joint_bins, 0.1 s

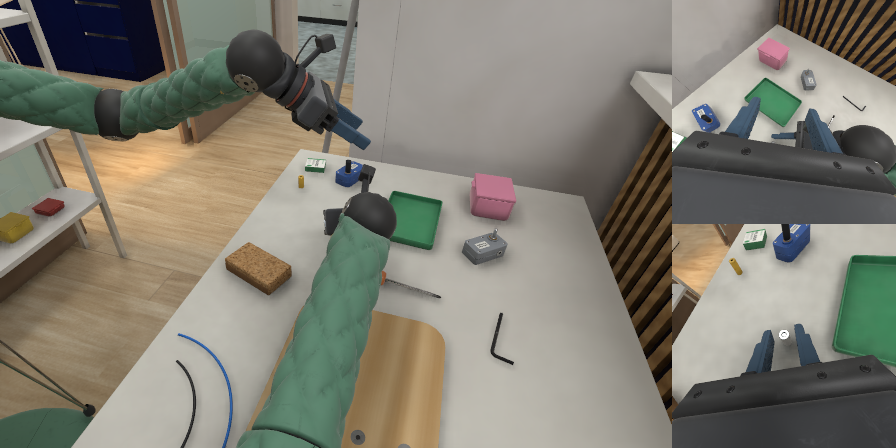R joints 36 52 -42 102 -96 49 -32, 822 -256 33, 42 67 -61, 85 -53 0, 30. L joints 60 6 -61 99 -158 77 39, 832 -259 231, 71 -40 -58, -53 -85 -5, 64. Torso joints 658. Camera 369 -736 535, 52 59 -61, 77 -64 4

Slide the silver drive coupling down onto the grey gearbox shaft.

129 127 127 126 129 130 125 69 128 128 128 128 128 128 128 149 128
